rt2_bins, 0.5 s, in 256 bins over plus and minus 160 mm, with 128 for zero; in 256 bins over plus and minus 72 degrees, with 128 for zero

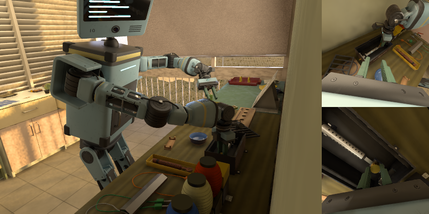R 576 -30 70, 0 0 -100, 63 -77 0, 26. L 508 216 268, 35 -68 -64, -89 -45 -1, 32. Base. Camera 591 -940 609, -30 90 -32, 95 30 -6

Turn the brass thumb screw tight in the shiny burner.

0 128 128 128 128 128 109 254 128 128 128 128 128 128 181 128 128 128
